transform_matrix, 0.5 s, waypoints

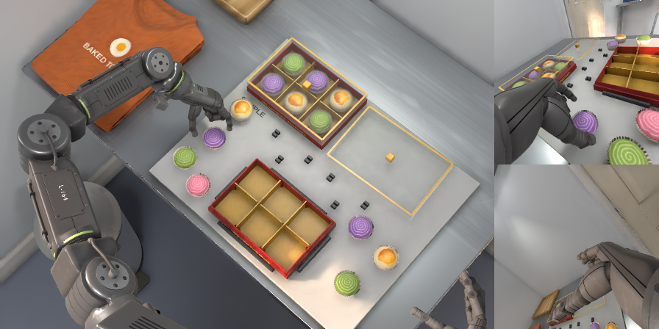R 518 -108 1135, 2 100 -3, 100 -2 5, 81, tips 13 -10 103, 18 89 104, 3 90 105, -11 90 102, -24 88 86. L 433 476 873, -20 -41 -89, -90 44 0, 43, tips 12 -2 104, 13 -77 105, 5 -37 62, -8 -34 56, -18 -33 50. Camera 155 -202 2333, 18 35 -92, 82 -57 -5
right matrix: -0.045 0.999 0.023 0.518 0.032 -0.022 0.999 -0.108 0.998 0.045 -0.031 1.135; gripper: 0.081; thumb: 0.013 -0.010 0.103; index: 0.018 0.089 0.104; middle: 0.003 0.090 0.105; ring: -0.011 0.090 0.102; little: -0.024 0.088 0.086
left matrix: -0.389 -0.900 -0.197 0.433 -0.802 0.436 -0.408 0.476 0.453 -0.001 -0.892 0.873; gripper: 0.043; thumb: 0.012 -0.002 0.104; index: 0.013 -0.077 0.105; middle: 0.005 -0.037 0.062; ring: -0.008 -0.034 0.056; little: -0.018 -0.033 0.050

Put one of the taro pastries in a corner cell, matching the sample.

right matrix: -0.045 0.999 0.023 0.518 0.031 -0.022 0.999 -0.108 0.999 0.046 -0.030 1.135
left matrix: -0.390 -0.900 -0.197 0.434 -0.802 0.437 -0.408 0.477 0.453 -0.001 -0.892 0.844; gripper: 0.042; middle: 0.005 -0.037 0.063
